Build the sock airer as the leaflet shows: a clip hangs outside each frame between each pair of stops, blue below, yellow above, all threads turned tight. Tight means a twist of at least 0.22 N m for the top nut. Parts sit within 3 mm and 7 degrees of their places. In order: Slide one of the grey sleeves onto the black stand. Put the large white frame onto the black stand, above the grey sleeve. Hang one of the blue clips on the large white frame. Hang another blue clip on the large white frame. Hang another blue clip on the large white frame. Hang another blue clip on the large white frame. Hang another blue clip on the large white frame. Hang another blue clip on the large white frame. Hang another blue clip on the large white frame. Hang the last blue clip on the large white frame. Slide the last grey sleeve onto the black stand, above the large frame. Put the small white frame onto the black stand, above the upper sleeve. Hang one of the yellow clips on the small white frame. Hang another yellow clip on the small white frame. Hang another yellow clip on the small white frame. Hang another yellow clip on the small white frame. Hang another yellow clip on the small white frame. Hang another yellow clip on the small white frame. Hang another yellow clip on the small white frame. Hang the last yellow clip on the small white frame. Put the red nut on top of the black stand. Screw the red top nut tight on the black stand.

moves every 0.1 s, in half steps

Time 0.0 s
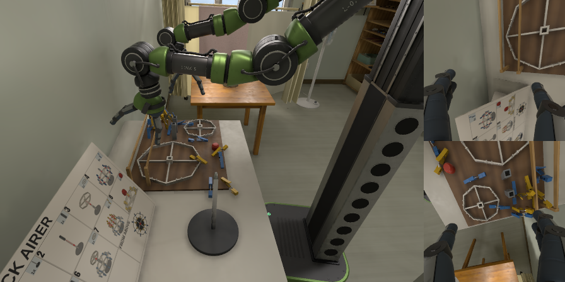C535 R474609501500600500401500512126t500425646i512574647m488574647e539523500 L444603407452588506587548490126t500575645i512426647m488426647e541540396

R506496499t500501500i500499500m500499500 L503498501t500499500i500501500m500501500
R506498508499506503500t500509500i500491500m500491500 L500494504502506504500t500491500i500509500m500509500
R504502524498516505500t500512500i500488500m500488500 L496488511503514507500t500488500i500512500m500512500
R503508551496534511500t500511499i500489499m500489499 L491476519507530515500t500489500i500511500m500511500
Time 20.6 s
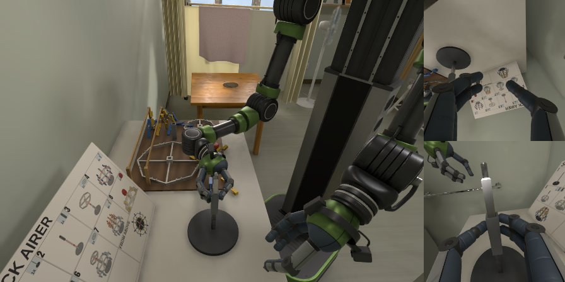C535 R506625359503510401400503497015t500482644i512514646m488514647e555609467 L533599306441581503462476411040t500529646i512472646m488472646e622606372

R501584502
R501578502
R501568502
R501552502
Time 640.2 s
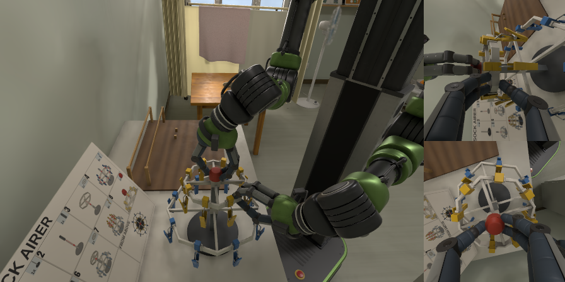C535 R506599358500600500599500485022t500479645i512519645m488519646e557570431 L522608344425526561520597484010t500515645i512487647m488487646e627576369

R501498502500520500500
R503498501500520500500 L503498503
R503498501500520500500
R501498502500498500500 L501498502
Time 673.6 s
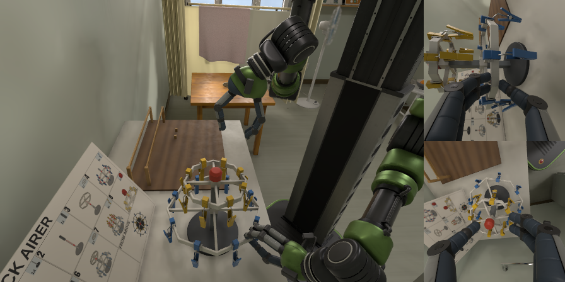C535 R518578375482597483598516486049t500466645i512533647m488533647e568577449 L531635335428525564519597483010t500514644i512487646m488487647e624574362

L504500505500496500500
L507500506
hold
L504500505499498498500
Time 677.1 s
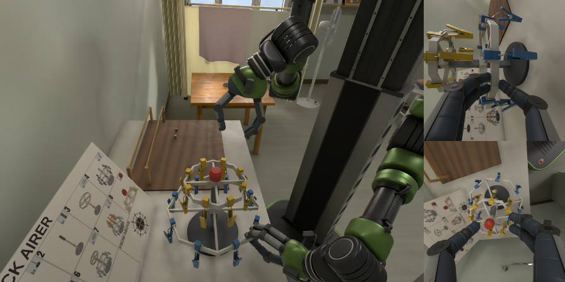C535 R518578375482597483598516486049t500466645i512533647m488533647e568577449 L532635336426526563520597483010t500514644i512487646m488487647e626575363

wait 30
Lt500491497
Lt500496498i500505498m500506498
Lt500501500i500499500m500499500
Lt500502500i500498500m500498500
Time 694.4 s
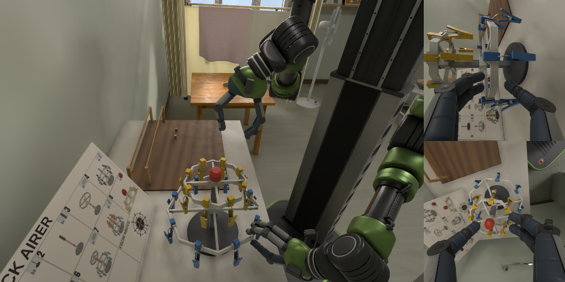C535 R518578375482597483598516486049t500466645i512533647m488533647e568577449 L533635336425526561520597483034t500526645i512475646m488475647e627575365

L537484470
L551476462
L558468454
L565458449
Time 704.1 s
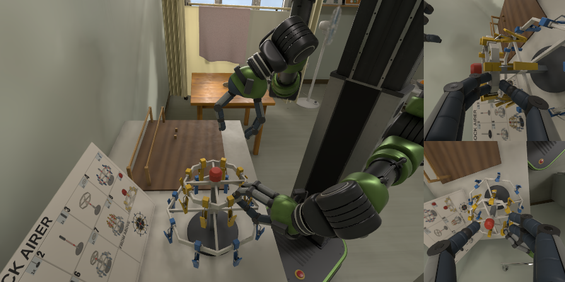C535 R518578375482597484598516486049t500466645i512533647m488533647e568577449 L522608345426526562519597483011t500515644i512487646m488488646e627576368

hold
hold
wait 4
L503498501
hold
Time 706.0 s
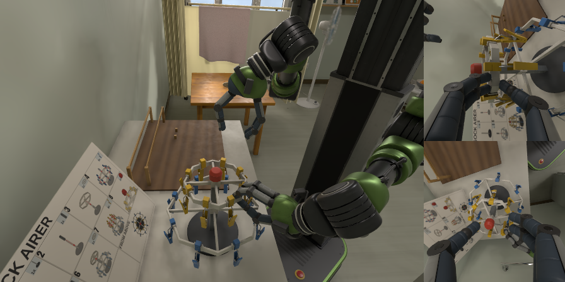C535 R518578375482597483598516486049t500466645i512533647m488533647e568577449 L522608345426525562519597483011t500515644i512487646m488488646e627576369

hold
hold
hold
hold
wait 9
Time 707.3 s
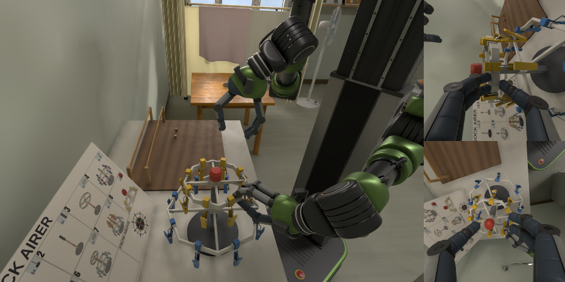C535 R518578375482597483598516486049t500466645i512533647m488533647e568577449 L522608345426525562519597483011t500515644i512487646m488488646e627576369

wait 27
Lt500492497i500506498m500506498
Lt500498499i500502499m500502499
Lt500501500i500499500m500499500
Lt500502500i500498500m500498500
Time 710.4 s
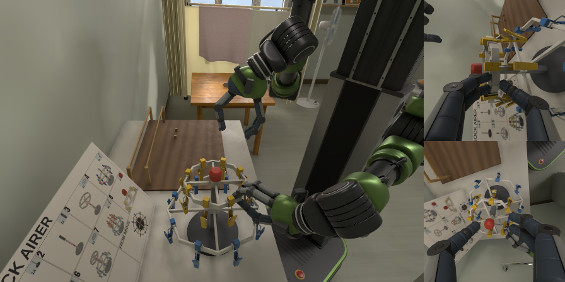C535 R518578375482597483598516486049t500466645i512533647m488533647e568577449 L523608345426526562519597483013t500517645i512486646m488486646e627576369

Lt500503500i500496500m500496500
Lt500504500i500494500m500494500
Lt500509500i500490500m500490500
Lt500506500
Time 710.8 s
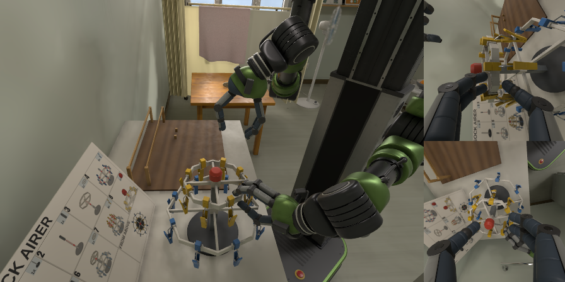C535 R518578375482597484598516486049t500466645i512533647m488533647e568577449 L523608344426526562519597483027t500523645i512479646m488479646e627576369

hold
Lt500501500
L503498501t500501501
L509496496
L519492489
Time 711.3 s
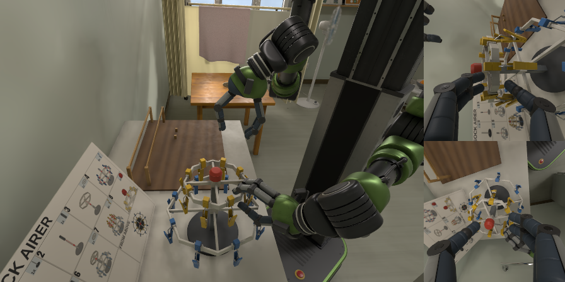C535 R518578375482597483598516486049t500466645i512533647m488533647e568577449 L523608344426526562519597483033t500526645i512475646m488475646e627576369

L533488476
L544484467
L556480455
L566476446
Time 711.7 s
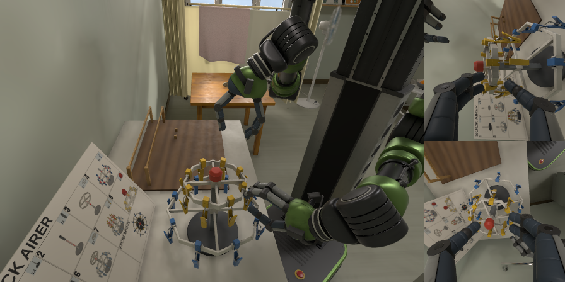C535 R518578375482597483598516486049t500466645i512533647m488533647e568577449 L528606340426526562519597483034t500526646i512475646m488475646e629577368

L572474441
L572472441
L562478452
L545482464
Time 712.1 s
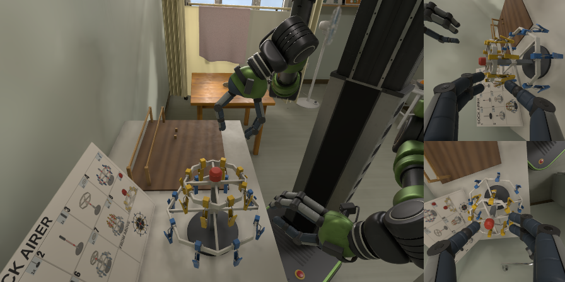C535 R518578375482597483598516486049t500466645i512533647m488533647e568577449 L542601329425526562519597483034t500526646i512475646m488475646e632577366

L525490482
L510494493
hold
hold
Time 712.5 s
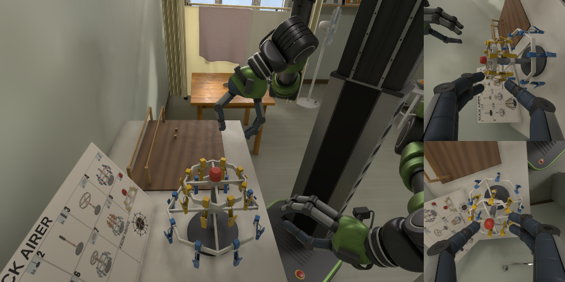C535 R518578375482597484598516486049t500466645i512533647m488533647e568577449 L545600326426526562519597483034t500526646i512475646m488475646e632576365

hold
hold
hold
L499500503
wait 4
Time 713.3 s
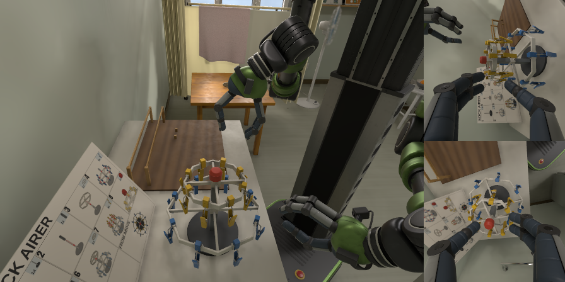C535 R518578375482597484598516486049t500466645i512533647m488533647e568577449 L545600326426526562519597483034t500526646i512475646m488475646e632576365

hold
hold
hold
hold
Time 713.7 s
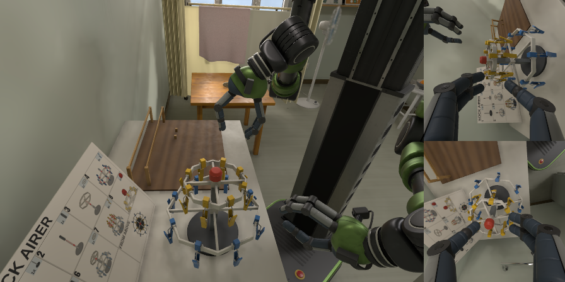C535 R518578375482597484598516486049t500466645i512533647m488533647e568577449 L545600326426526562519597483034t500526646i512475646m488475646e632576365

done
